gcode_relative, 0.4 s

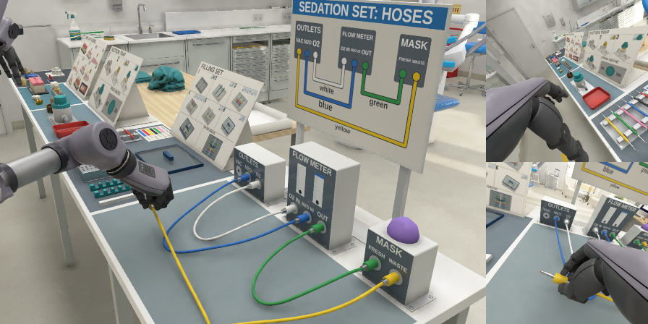R 284 -321 949, 21 21 -95, 64 -76 -3, 11, tips 15 34 124, 22 60 125, 5 58 125, -12 43 56, -28 40 51. L 515 320 1141, 21 -10 -97, -66 -75 -6, 96, tips 15 12 123, 26 -105 124, 5 -106 125, -16 -106 122, -40 -102 103. Base. Camera -436 -866 1430, 84 37 -39, 40 -92 0

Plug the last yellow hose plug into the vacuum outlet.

T1 G91 G1 X79.8 Y-6.2 Z16.8 A5.8 B4.1 C-26.9 S0.0
T1 M100 (thumb) 0.2 3.2 -0.9
T1 M100 (index) 0.0 -1.0 0.1
T1 M100 (middle) 0.0 -2.0 0.0
